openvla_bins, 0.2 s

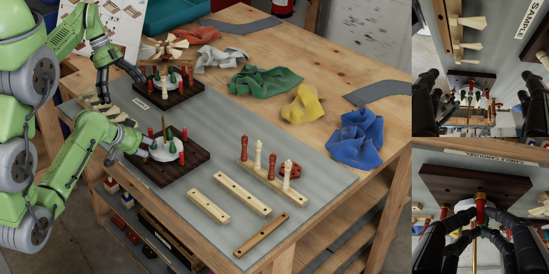R -172 26 1414, 44 21 87, -79 -38 49, 7, tips 19 -11 145, 18 12 145, -18 5 146, -18 -4 146. L -265 -151 1556, 39 87 29, 67 -49 56, 126, tips 18 74 147, 18 -74 147, -18 -74 147, -18 74 147. Base. Camera 1885, -2 -77 -64

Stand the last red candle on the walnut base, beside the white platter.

128 128 128 128 128 128 0 128 128 128 128 128 128 128 128 128 128 128 128 128 128 128 128 128 128 255 128 128 128 128 128 128 128 128 128 128 128 128 128 128 128
